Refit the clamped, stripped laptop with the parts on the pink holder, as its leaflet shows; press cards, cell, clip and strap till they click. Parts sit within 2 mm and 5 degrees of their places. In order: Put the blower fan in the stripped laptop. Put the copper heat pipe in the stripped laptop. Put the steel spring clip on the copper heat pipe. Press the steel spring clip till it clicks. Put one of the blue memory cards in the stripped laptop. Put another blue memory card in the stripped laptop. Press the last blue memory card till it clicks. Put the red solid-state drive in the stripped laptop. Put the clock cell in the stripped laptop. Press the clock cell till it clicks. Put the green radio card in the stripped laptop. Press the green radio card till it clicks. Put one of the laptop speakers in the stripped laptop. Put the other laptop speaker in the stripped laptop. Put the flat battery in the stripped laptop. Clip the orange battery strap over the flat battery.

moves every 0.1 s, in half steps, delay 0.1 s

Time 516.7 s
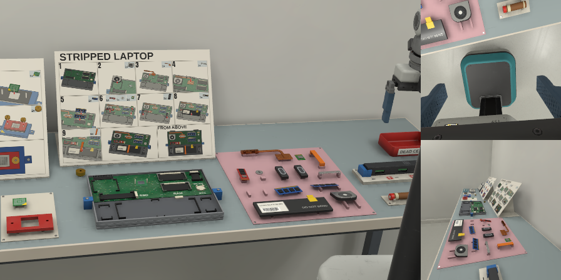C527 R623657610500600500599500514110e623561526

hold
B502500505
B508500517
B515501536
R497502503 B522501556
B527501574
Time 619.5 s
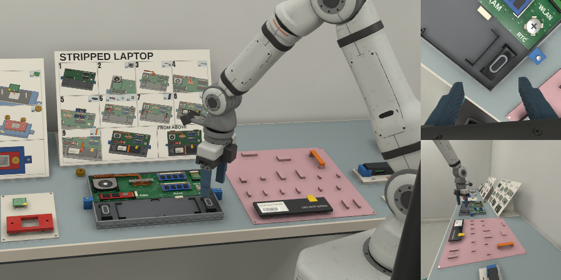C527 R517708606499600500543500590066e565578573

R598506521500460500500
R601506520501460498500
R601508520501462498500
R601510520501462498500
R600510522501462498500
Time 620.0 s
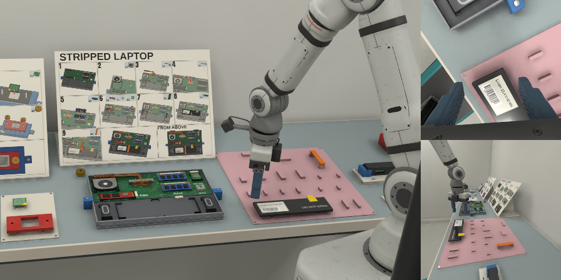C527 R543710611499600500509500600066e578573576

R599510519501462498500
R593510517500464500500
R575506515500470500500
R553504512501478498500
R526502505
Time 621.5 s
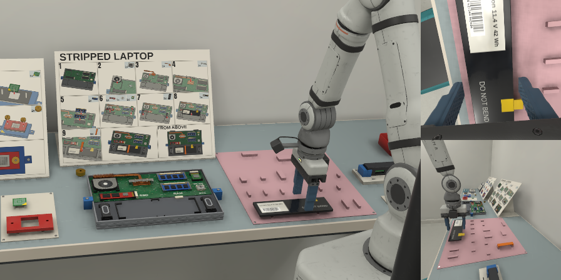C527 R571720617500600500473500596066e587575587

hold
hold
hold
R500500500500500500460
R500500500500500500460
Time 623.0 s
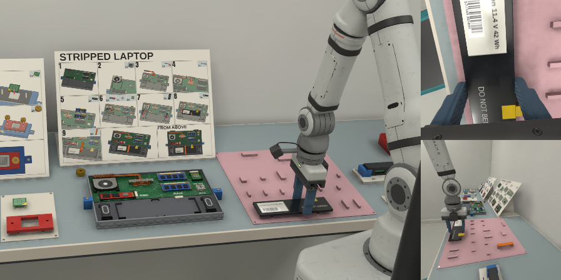C527 R570723617500600500473500596057e585577590

R490450499
R458444494
R422454488
R398468484
R392478482
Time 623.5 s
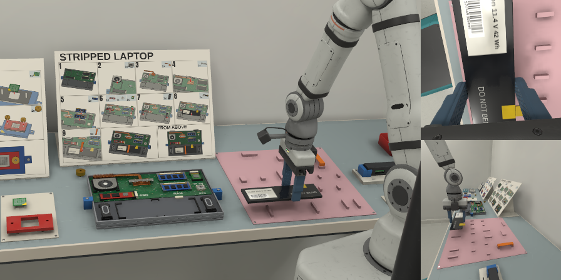C527 R559712615500600500473500596057e585572580

R392486482
R390490481
R388494481
R390498481
R390502481
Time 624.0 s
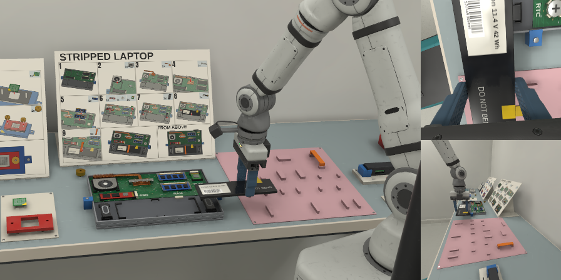C527 R531709610500600500473500596057e573575576

R390506481
R390510481
R392512482
R394516482
R402522483
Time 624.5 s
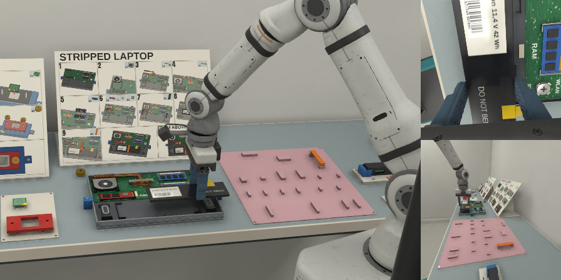C527 R503711606500600500473500596057e557583574

R426528487
R454528493
R480518497
hold
R500498500
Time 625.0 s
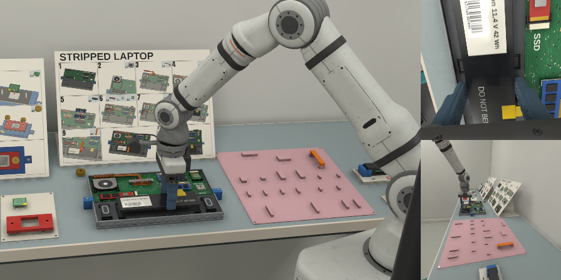C527 R489717603500600500473500596057e546592574

hold
hold
hold
R502508501
R503518499
R501522498
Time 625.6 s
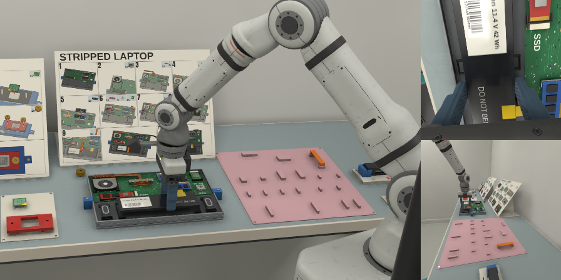C527 R489718603500600500473500596057e546593574

R501520498
R500512500
hold
hold
R500500500500500500510
R500500500500500500505
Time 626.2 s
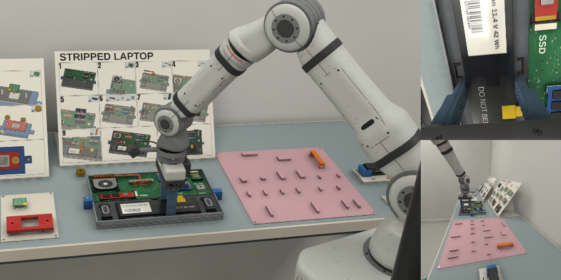C527 R489722603500600500473500596057e544595575

hold
R500498500
hold
R500494500
R502474501
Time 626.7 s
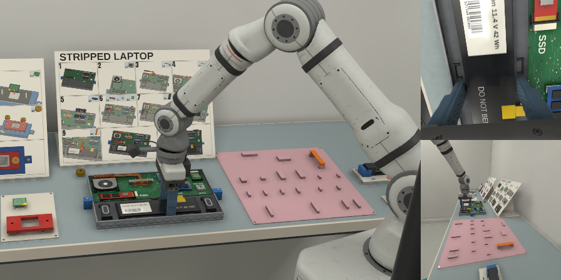C527 R489721603500600500473500596062e544595575

R509452505500502500460
R530446523500512500500
R553456542500524500500
R572472556500534500500
R582484564500538500500
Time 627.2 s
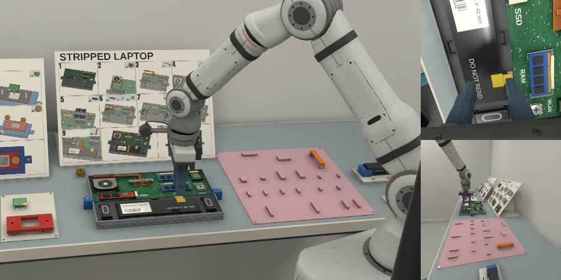C527 R496711609499600500484500599031e551588575

R585490567500538500500
R585490567500538500500
R585490565501538498500
R585490565501538498500
R585494567501538498500
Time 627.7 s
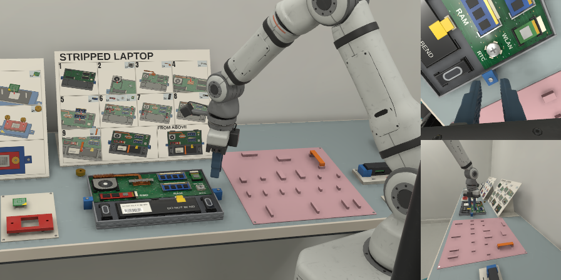C527 R519708626499600500519500598022e564583583

R585496567500540500500
R583496567500538500500
R583496567500538500500
R585500567501538498500
R585502565501538498500
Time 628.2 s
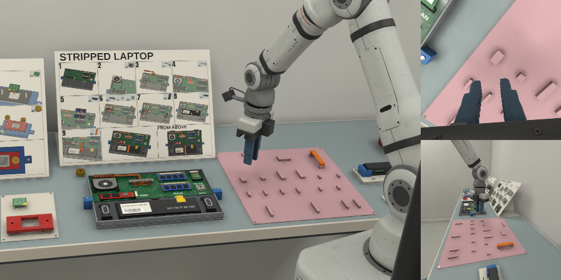C527 R540707644499600500552501586022e576581591

R585504565501538498500
R585504565500538500500
R585508567500538500500
R585508567501538498500
R583508567501538498500
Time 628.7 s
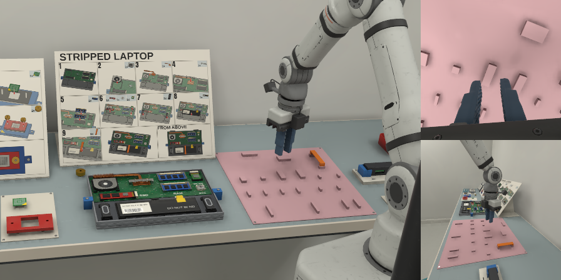C527 R563709661499600499578501563022e586584600

R583510565501538498500
R583510565500538500500
R580508563500536500500
R563506549501530498500
R543504534501520498500
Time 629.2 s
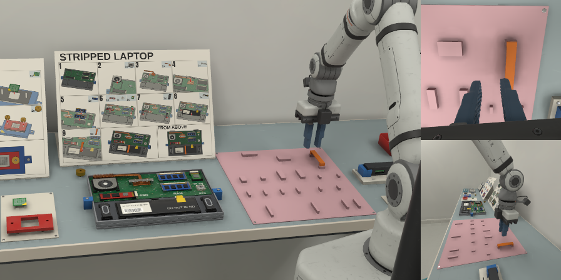C527 R584711678499600499594501534022e597590610

R521502518501510498500
hold
hold
hold
hold
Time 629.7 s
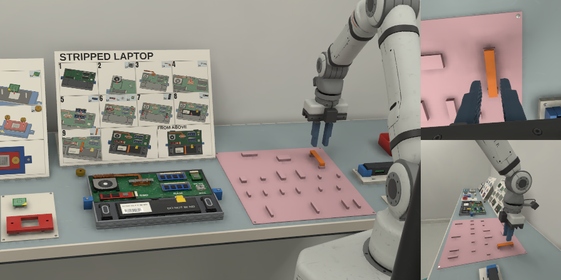C527 R588711681501600499596500527022e599592613

R501516498502500501500
R503532499
R502538501501500503500
R500532500
R501524498
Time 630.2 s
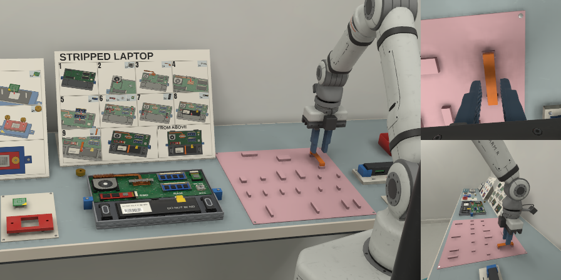C527 R588718681499600500596501527022e599595616

R501518498
R500512500
hold
hold
R500498500500500500478
hold
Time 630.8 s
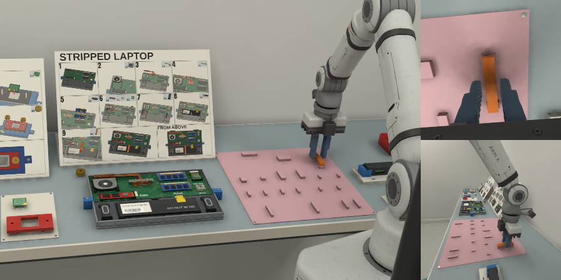C527 R588721681499600500596501527022e599596617

hold
hold
hold
hold
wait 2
R499474497
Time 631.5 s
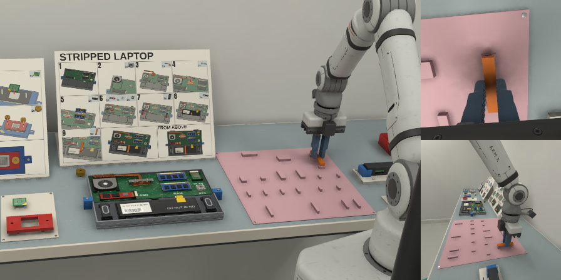C527 R588721681499600500596501527013e599596617

R492450493
R465446473
R434462452
R415476439
R411484433
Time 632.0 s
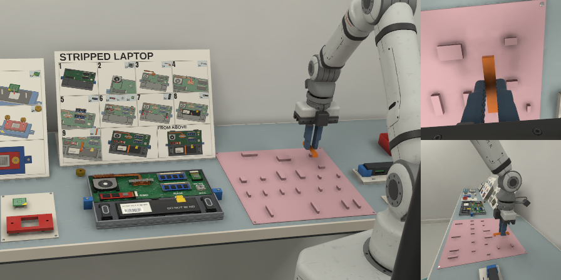C527 R579711674500600501596500527013e596590610

R412488430
R410490431
R410490431
R412492431
R411494433
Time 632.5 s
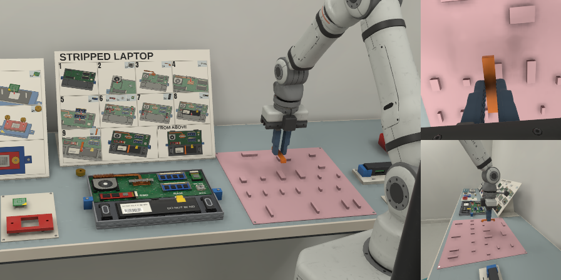C527 R556708656500600501596500527013e585584599

R410496431
R410496431
R412498431
R411500433
R411502433
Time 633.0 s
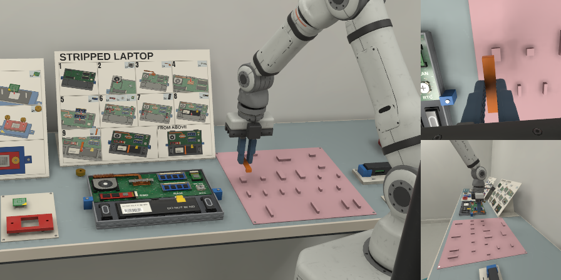C527 R532708639500600501596500527013e574582590

R410504431498500499500
R410506431
R411508433
R411508433
R412508431
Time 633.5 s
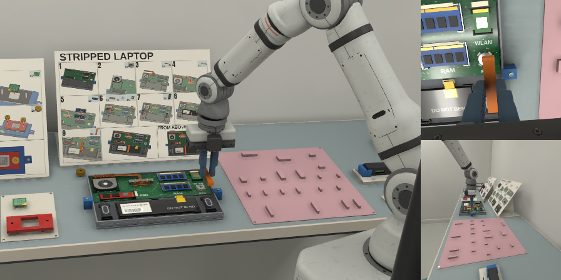C527 R509709621500600500596500527013e561584582

R412510431
R413514432
R420518438
R440524454
R462528470
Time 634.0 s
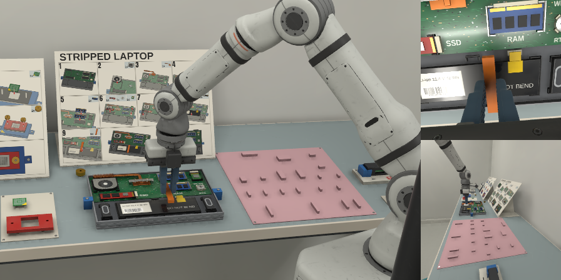C527 R485713603500600500596500527013e546592573

R483520488
R495506496
R500498500
hold
R500502500502500501500
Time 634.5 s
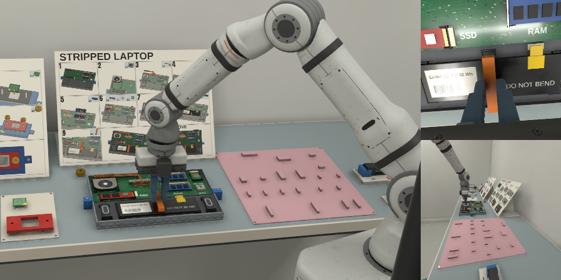C527 R483716602500600500596500527013e544594573

R502506501506500502500
R503510499509500503500
R501510498
R501508498
R499506502
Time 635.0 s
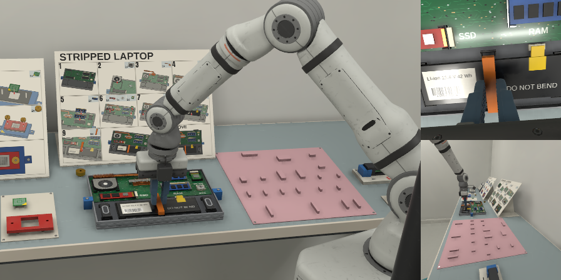C527 R483718601498600505596500527013e544594572

R499502504
R499504504496500499500
R500506500492500497500
R500510500492500497500
R502512501
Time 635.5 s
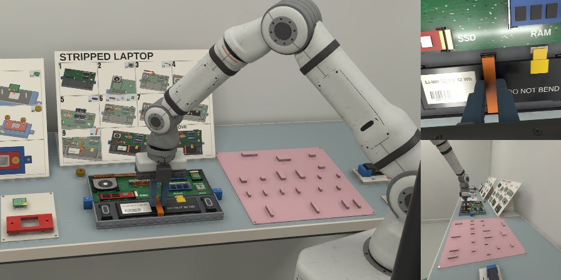C527 R483720602500600501596500527013e542596574

R502514501
R500518500
hold
hold
R500506500
R500496500
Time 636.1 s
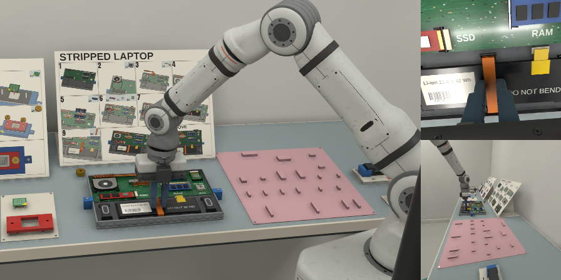C527 R483720602499600500596501527013e542596574

R500494500
hold
hold
R500496500500500500510
R500498500500500500505
R500500500
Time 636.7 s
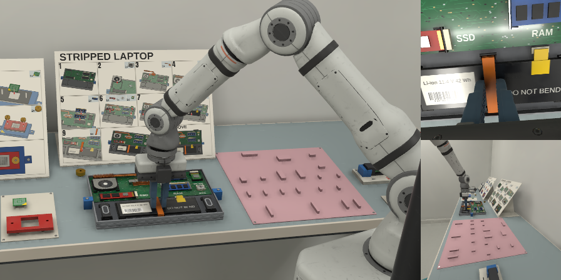C527 R483720602499600500596500527014e542596574

hold
hold
R502496501
R502476501
R503452499500500500540
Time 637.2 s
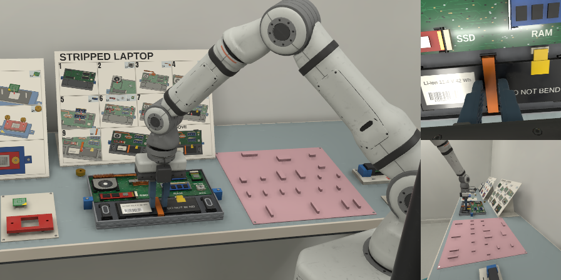C527 R483719602500600500596500527018e542596574

R508426496500500500540
R513410494500500500540
R517402493500500500540
R522400493500500500540
R522402493500500500540
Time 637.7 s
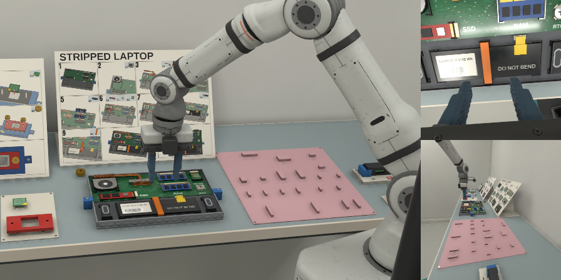C527 R486698601499600500596501527051e551586569

R522408493499500497540
R517430493499500497540
R510452495500500500537
R505476498
hold
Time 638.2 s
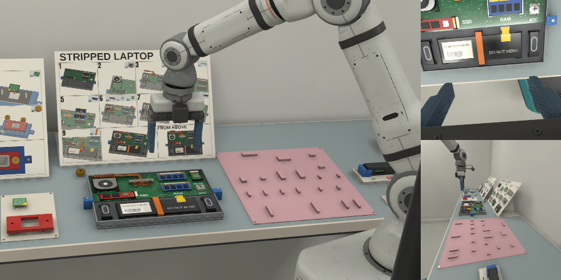C527 R491679599499600500596501527100e563576564

hold
hold
hold
hold
hold
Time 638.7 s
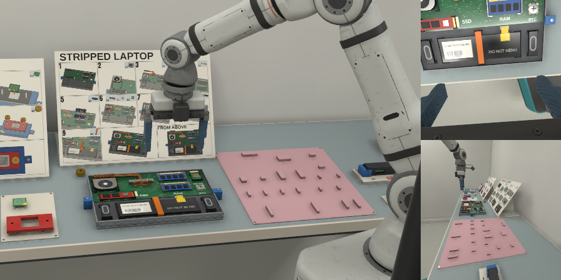C527 R491680599500600500596500527110e563576564

hold
R500498500
hold
hold
hold
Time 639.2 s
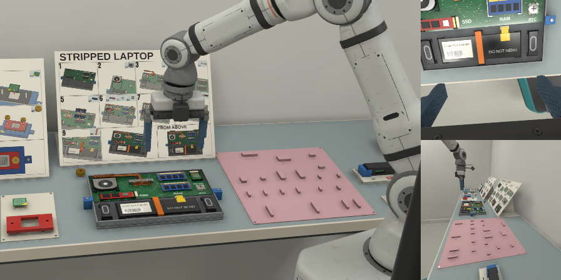C527 R491680599500600500596500527110e563576564

done
